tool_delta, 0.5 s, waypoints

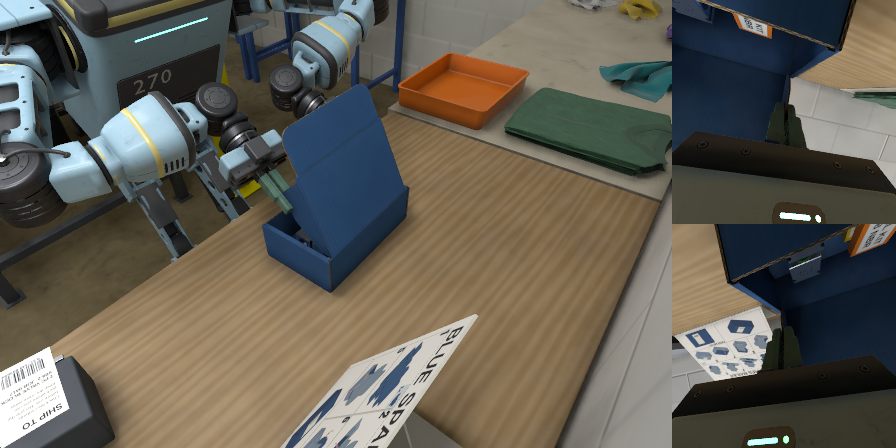R -96 456 551, 59 53 -60, 73 -5 68, 3. L 43 455 708, 75 37 -55, 58 3 81, 3. Base. Camera 595, -2 68 74, 100 4 0

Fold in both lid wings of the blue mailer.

R514499505500505499501 L516502503502498498502 B500500500
